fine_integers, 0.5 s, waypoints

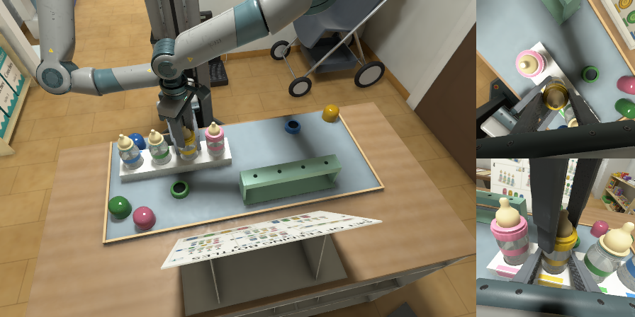R 511 27 68, 84 14 -53, 16 -99 -1, 57. L 511 28 134, 0 0 -100, 91 -41 0, 56. Base. Camera 1077 115 764, -59 8 -80, 12 99 1
51099,2723,6790,-26658,-2142,-14809,5731,51147,2786,13427,26393,16984,56,5647,0,0,0

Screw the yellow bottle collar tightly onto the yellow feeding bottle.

51099,2739,6813,-26745,-2210,-14737,5395,51132,2815,13377,31427,-1104,57,4657,-38,67,0
